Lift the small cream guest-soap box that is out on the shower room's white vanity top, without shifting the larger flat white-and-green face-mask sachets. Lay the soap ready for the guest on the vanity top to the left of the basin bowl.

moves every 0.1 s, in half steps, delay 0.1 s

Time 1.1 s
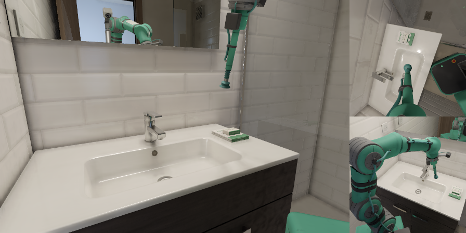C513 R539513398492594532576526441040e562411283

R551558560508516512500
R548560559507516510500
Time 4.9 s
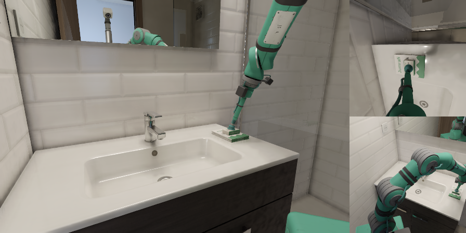C513 R557560442476594526552535422000e568437341

hold
hold
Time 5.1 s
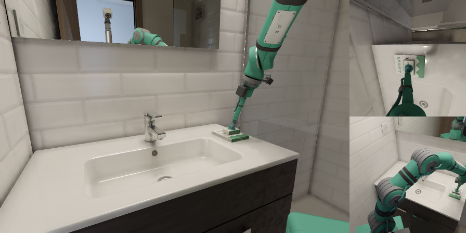C513 R558560442477594526553535422000e568437341

hold
R498486494
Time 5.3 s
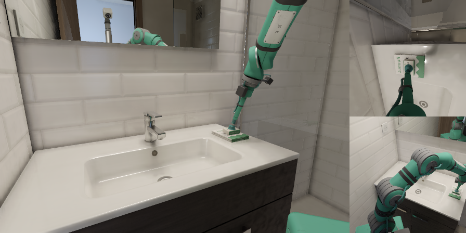C513 R558560442477594526553534422000e568437341

R499468488
R497454476504500501500
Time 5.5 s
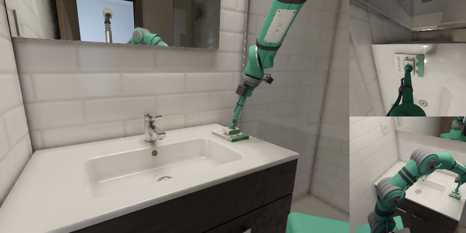C513 R558558441477594526553534422000e568436341

R491452461506500498500
R477452444
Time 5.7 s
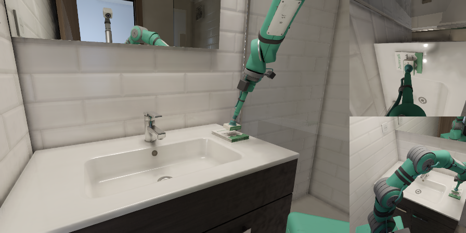C513 R557553438477593528553536423000e568433336

R463458430502500499500
R448468421502500499500
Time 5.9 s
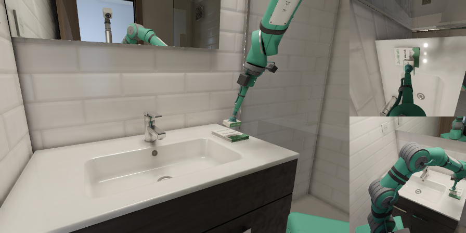C513 R554548431478593529553537423000e566428329

R437476419502500501500
R429486421
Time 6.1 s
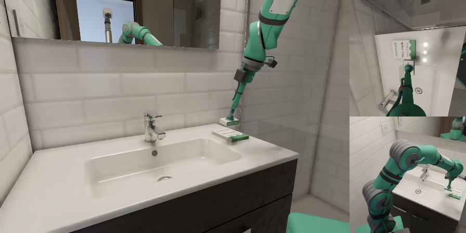C513 R548544422479593531553537424000e564423320

R424488424501500502500
R419492428
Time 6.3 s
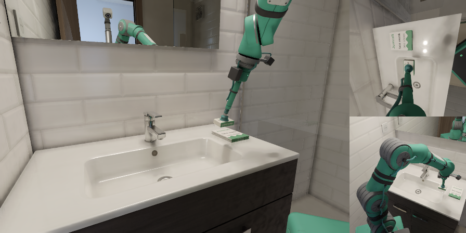C513 R540543413479593531552538424000e561420311

R415494429
R414498433499498504500
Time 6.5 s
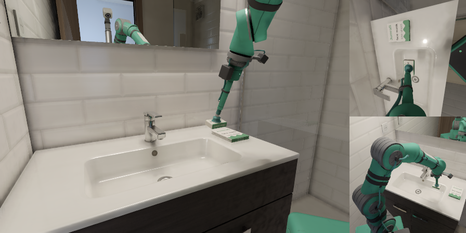C513 R531542405479592532552538424000e559417304

R413498436
R409498439498498507500
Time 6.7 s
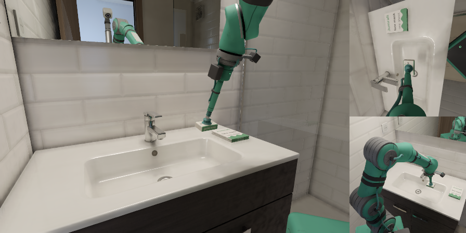C513 R522542397478592532552538424000e558416298

R406498442
R407502444497498505500
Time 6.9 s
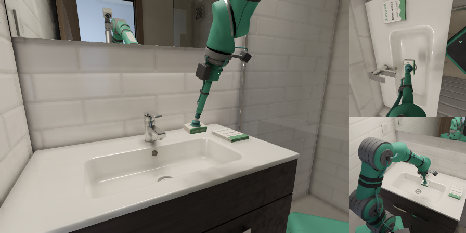C513 R512542390477592531552539424000e557415294

R405502446495498506500
R403502447
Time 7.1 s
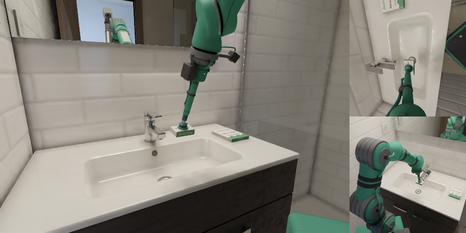C513 R501542384476592530552538424000e556415292

R402504449497498505500
R401506452495498506500
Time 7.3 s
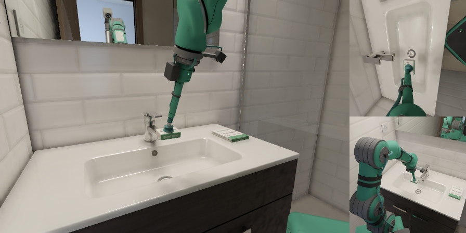C513 R491542378475592529552538423000e554415292

R401506452495498506500
R399506454495498506500
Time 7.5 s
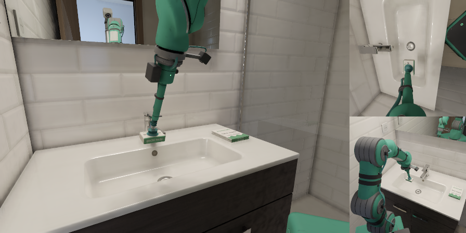C513 R480543373474593528552537423000e551415293

R398510457
R397510461497498503500
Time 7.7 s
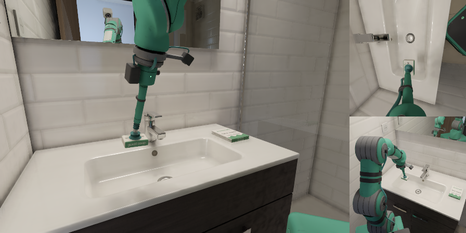C513 R469543368474593526552536423000e547416294

R398512463496498501500
R397516468496500501500
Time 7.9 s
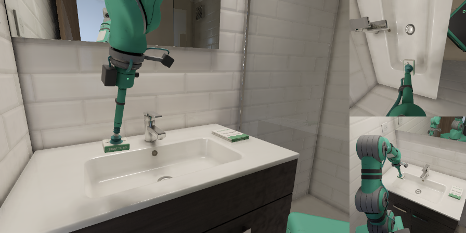C513 R458545364474593525552535422000e541418296

R395520470496500501500
R399526475496498499500
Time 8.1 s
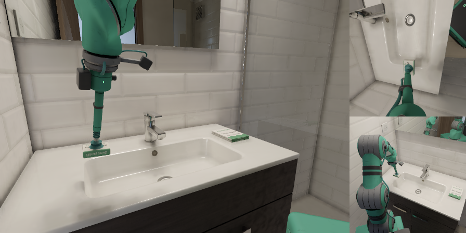C513 R447547360475594523552533422000e534420298

R405532482496498499500
R421542488495500497500
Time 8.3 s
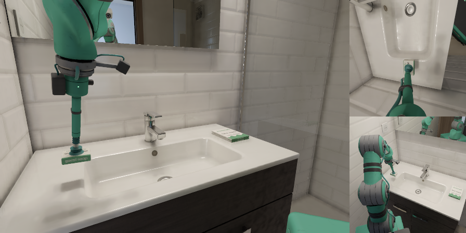C513 R436550357476595521553531421000e525424300

R438546495495500497500
R459548502498500499500
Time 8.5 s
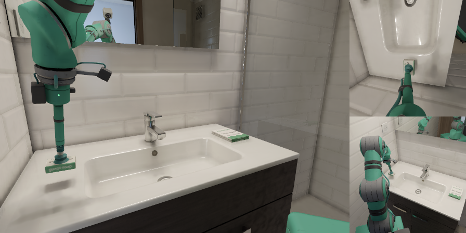C513 R428555356479596519554528420000e517428303

R476544503498500499500
R488534503
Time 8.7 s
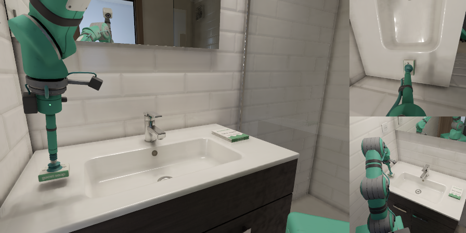C513 R424560356480596518554526420000e511433305

R495524504
hold
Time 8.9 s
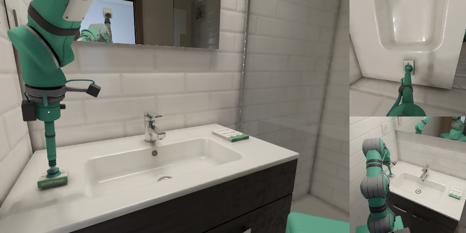C513 R423563357480597517554525420000e508435306

R498502501502500501500
hold
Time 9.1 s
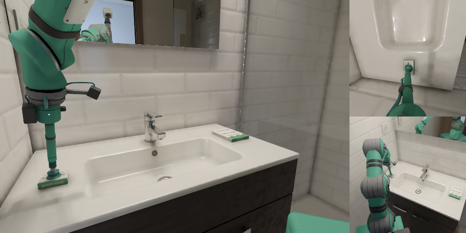C513 R423564357480596517554525420000e508436307

hold
R501502502500500500530
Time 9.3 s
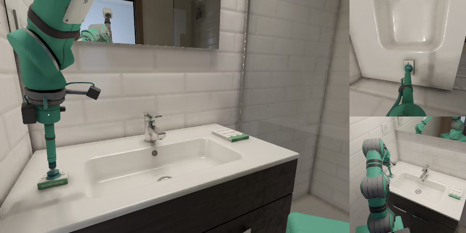C513 R423564357480596518554526420000e508436306

hold
R499502502501500502500
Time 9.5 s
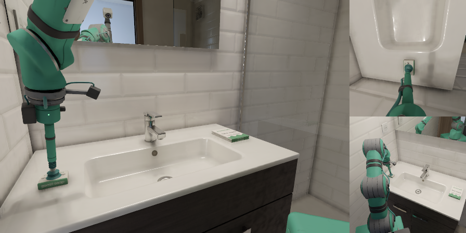C513 R423564357481597517554525420000e508436306

hold
hold
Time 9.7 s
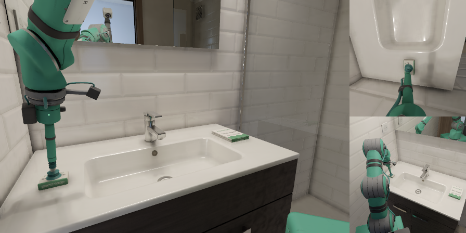C513 R423564357480596517554525420040e508436307

hold
R502496499
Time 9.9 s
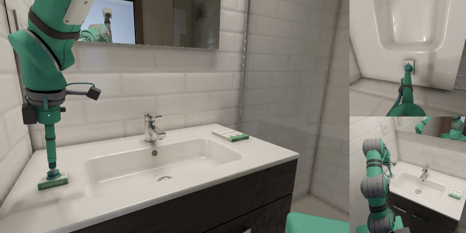C513 R423564357480596518554526420040e508436306

R507482494
R516464489501500502500
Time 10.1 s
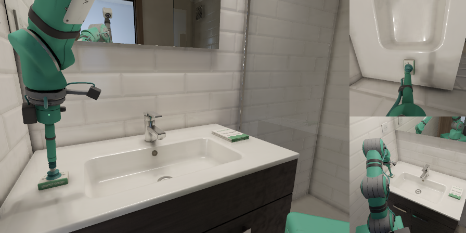C513 R423564357480596518554526420040e508435306

R526446482504500507500
R534432475505500511500
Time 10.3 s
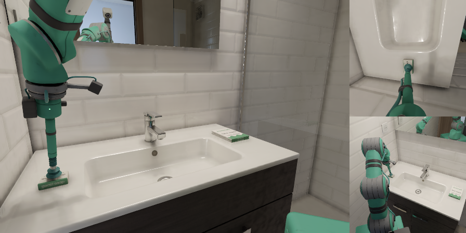C513 R425559355479596518554527420040e511433305

R540424472506498513500
R542426473505498511500
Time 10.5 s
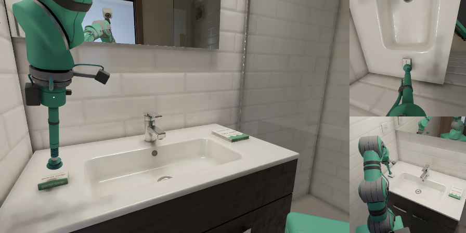C513 R429551352474594521552532421040e518427301

R537440477505500509500
R528454481502500508500
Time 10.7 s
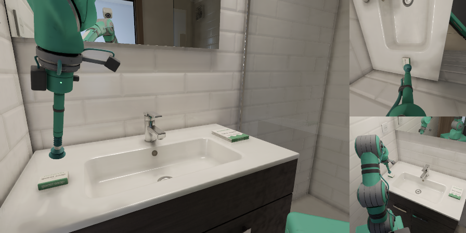C513 R433544349469592523551536422040e527422296

R516474491
R504490499500500500500
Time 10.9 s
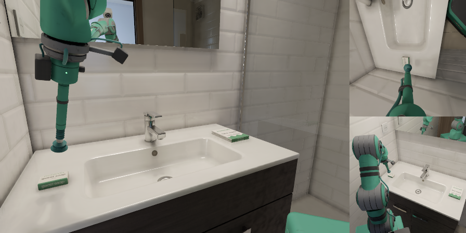C513 R436539347467591523550538423040e533419293

hold
hold
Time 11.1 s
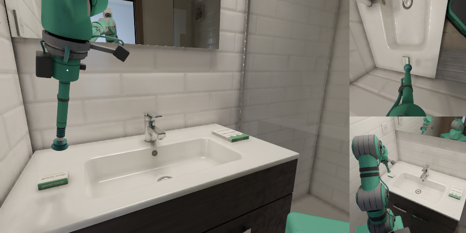C513 R436539347467591524550538423040e534419292

hold
hold
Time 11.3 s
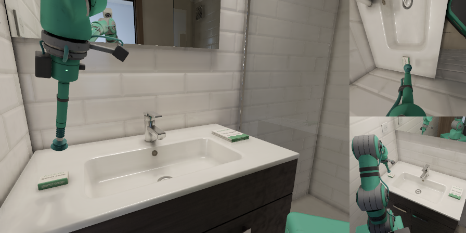C513 R436539347467591523550538423040e534419292

R502498501
hold
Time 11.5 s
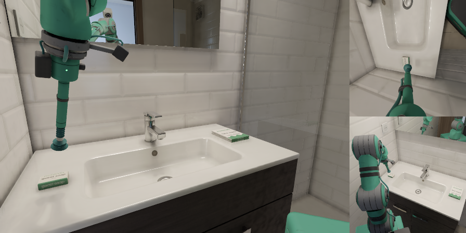C513 R436539347467591523551538423040e534419292

hold
hold
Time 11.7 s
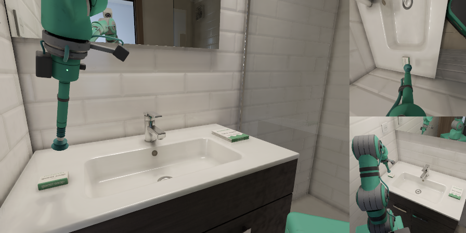C513 R436539348467591523550538423040e534419292

hold
hold
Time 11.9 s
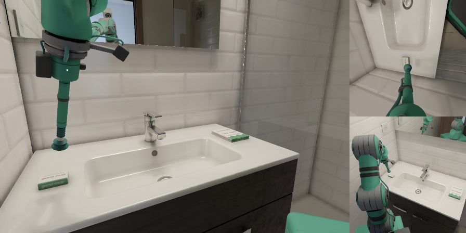C513 R436539348467591523550538423040e534419292

hold
hold
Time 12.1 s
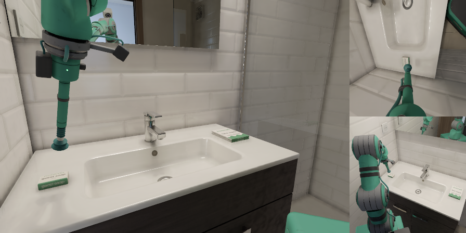C513 R436539348467591523550538423040e534419292

hold
hold
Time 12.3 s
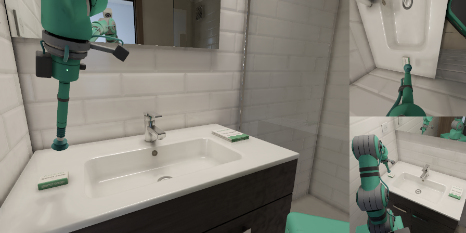C513 R436539348467591523550538423040e534419292

hold
hold
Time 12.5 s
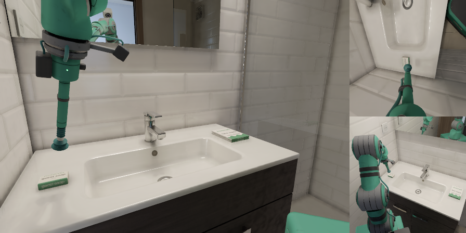C513 R436539348467591523550538423040e534419292

hold
hold
